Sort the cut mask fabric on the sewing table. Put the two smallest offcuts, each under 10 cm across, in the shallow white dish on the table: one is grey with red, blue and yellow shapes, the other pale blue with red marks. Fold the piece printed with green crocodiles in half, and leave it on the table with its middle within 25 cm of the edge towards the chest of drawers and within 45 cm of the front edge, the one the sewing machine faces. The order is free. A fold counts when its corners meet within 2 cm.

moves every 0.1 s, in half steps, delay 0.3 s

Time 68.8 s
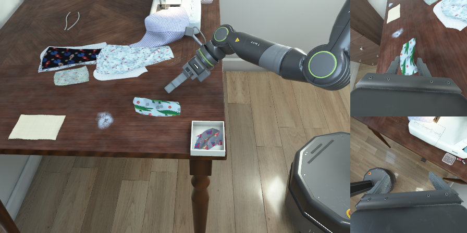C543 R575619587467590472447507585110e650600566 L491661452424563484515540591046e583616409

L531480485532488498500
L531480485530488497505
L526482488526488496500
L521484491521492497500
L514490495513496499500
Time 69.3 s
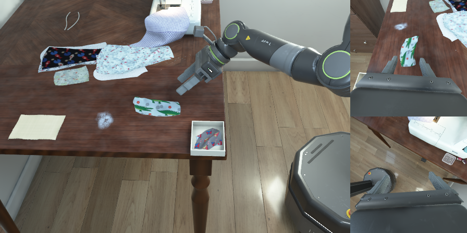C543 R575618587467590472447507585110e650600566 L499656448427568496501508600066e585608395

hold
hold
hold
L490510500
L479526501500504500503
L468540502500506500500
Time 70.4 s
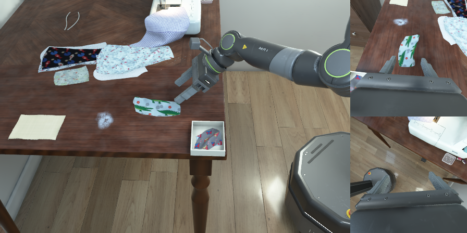C543 R575619587467590472447507585110e650600566 L492665448428570502503500600069e583609399

L504520499500500500500
L504512499500500500491
L502504500
L502500500500500500481
L502502500
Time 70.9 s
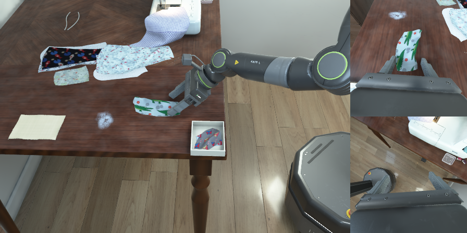C543 R575618587467590472447507585110e650600566 L490675448428569503505500600069e585613403

L502502500500500500483
L502504500
L502504500502498499490
L502506499
L502506499500500498490
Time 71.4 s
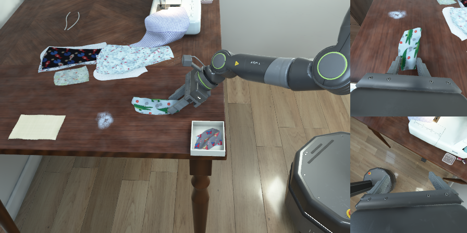C543 R576618587467590472447507585110e650600566 L490675448427569503505501600041e585614404

hold
L502504500502500499490
hold
L504502501500500498494
L504502501500498498494
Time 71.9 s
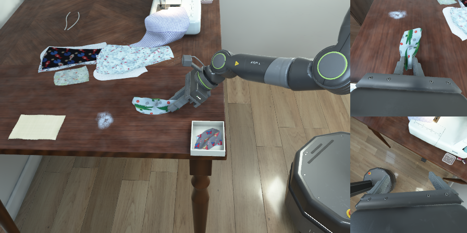C543 R576618587467590472447507585110e650599566 L490675448428569503505501600015e584614404

L502500500
hold
hold
L504498499
hold
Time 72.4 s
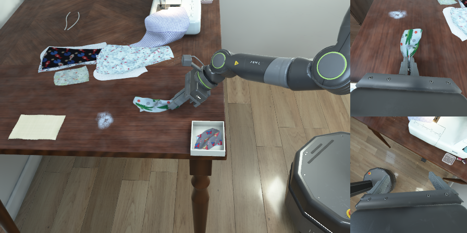C543 R575618587467590472447507585110e650600566 L489675448428569503504501600004e584614404

hold
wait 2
L502490500498502500500
L502480500494502500500
L502480500483502502500
L503486503472504503500
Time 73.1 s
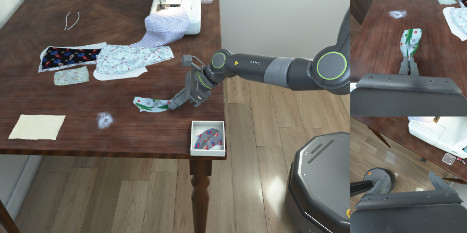C543 R575619587467590472447507585110e650600566 L490674448428570503505501600004e584613403

L503490505467506502500
L503494503465504501500
L501494502466504504500
L503494503467504502500
L503494503467506502500
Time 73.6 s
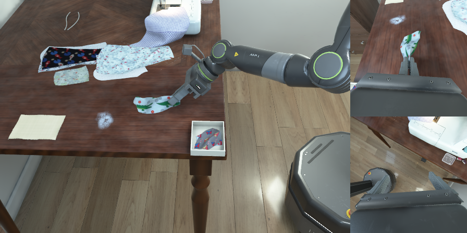C543 R575619587467590472447507585110e650600566 L490671449427567488508526596004e584616409

L503496503467506502500
L501494502466504504500
L501494502466504504500
L503494505467506502500
L504494507467506502500
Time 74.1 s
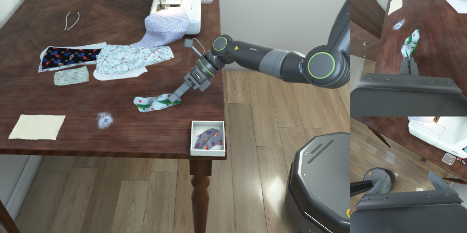C543 R575618587467590472447507585110e650600566 L490670450425559470512556582004e585621418

L503496511468506502500
L503500513473504499500
L504504517490502498500
L503506519507502498509
L503504511509500498500
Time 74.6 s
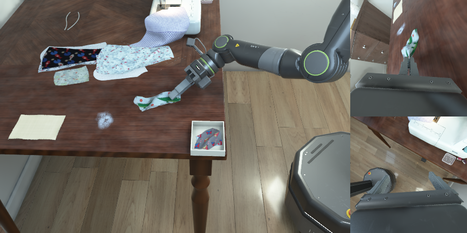C543 R575618587467590472447507585110e650600566 L490670452423548458516578560004e586625429

L503500505504500499500
L501498502
hold
L501496502
hold
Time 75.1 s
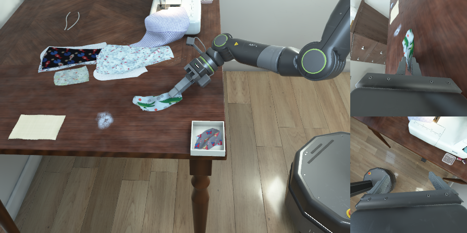C543 R575618587467590472447507585110e650600566 L490671455424551460518575563013e586625430

L504496501
hold
hold
hold
L511492505
L522484510
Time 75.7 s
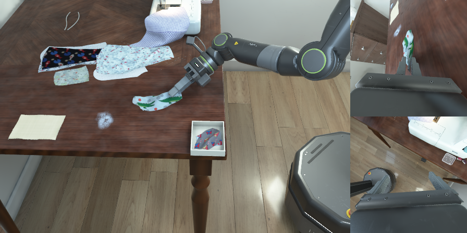C543 R575619587467590472447507585110e650600566 L490671455424551460518575563013e586625430

L533478515
L539472516502500500511
L537468509514498501500
L531466501527496501523
L520468495531494501500
L511472490532494502534
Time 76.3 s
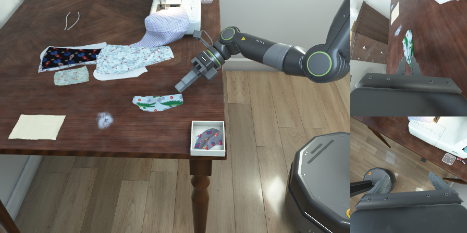C543 R575619587467590472447507585110e650600566 L497666459423552462517574565013e592627427

L507474489535496501500
L507474489535496501517
L507474489532494502500
L507474489532494502512
L507474489534496502500
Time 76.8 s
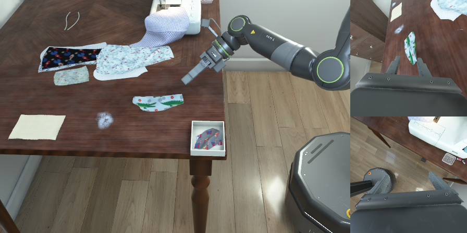C543 R575619587467590472447507585110e650600566 L501658457424561476513550586054e590621413

L509474488535496501512
L509474490533496500500
L507474489532494502507
L506476491529496501500
L506480493522498501500
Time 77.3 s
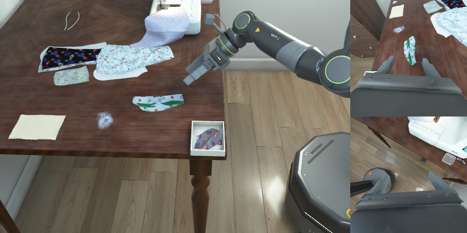C543 R575618587467590472447507585110e650600566 L503652454424565493508520598083e588611397

L505488497512498501500
hold
hold
hold
hold
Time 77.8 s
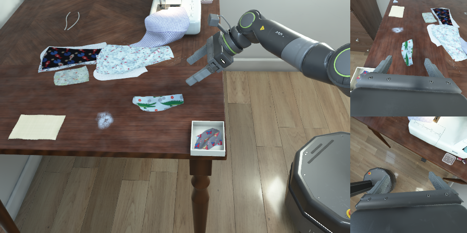C543 R575619587467590472447507585110e650600566 L504647453423564504504500600090e586603390

hold
hold
hold
hold
hold
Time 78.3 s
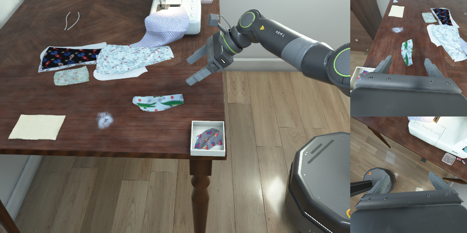C543 R575618587467590472447507585110e650600566 L504647453423564503504500600090e586603390

hold
hold
hold
hold
hold
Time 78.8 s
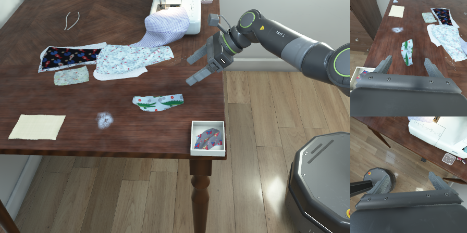C543 R575618587467590472447507585110e650600566 L504647453423564503504500600090e586603390

done
